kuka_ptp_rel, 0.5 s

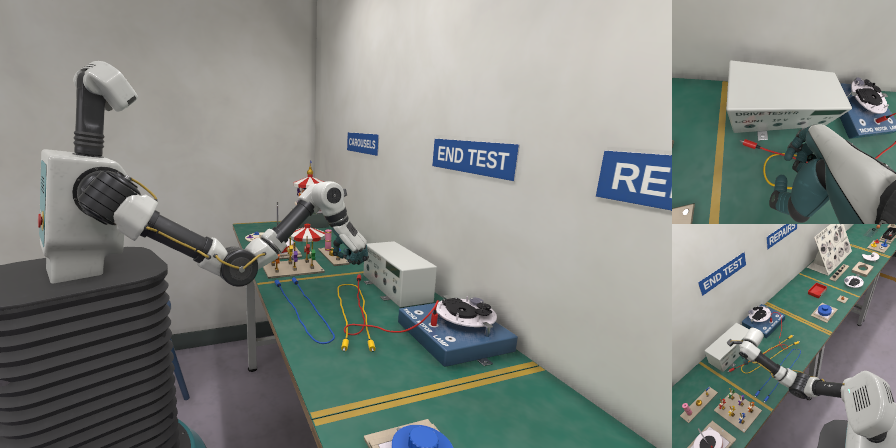R joints 56 14 81 2 -108 52, 625 -351 883, 1 35 -94, 56 -78 -28, 12, tips 18 28 106, 18 66 108, 6 43 74, -10 40 66, -21 39 59. Torso joints 225. Base. Camera -118 -1174 1281, 63 74 -25, 77 -64 3

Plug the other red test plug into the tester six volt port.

PTP_REL {A1 2.13, A2 -7.74, A3 -7.29, A4 -15.20, A5 2.24, A6 18.76}
